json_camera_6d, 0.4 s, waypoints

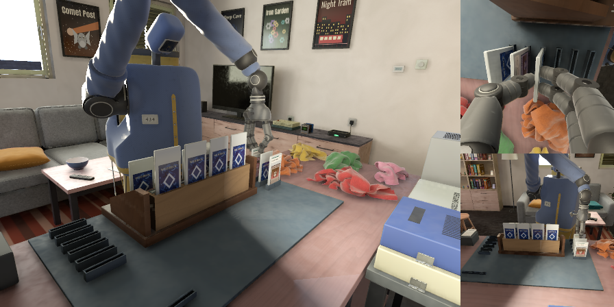R 112 -23 1103, 3 98 21, -75 -12 65, 2, tips 0 -13 176, 15 12 178, -15 11 178. Base. Camera 436, 4 -96 -28
{"arm": {"position": [0.112, -0.023, 1.103], "rotation": [-0.660, 0.180, -0.730, -0.751, -0.117, 0.650], "gripper": 0.002, "thumb": [0.000, -0.013, 0.176], "index": [0.015, 0.012, 0.178], "middle": [-0.015, 0.011, 0.178]}, "base": [0.000, 0.000, 0.000]}

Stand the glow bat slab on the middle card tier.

{"arm": {"position": [0.117, -0.111, 1.076], "rotation": [-0.660, 0.180, -0.730, -0.751, -0.115, 0.651], "gripper": 0.000, "thumb": [0.000, 0.005, 0.168], "index": [0.015, -0.001, 0.173], "middle": [-0.015, -0.003, 0.172]}, "base": [0.000, 0.000, 0.000]}
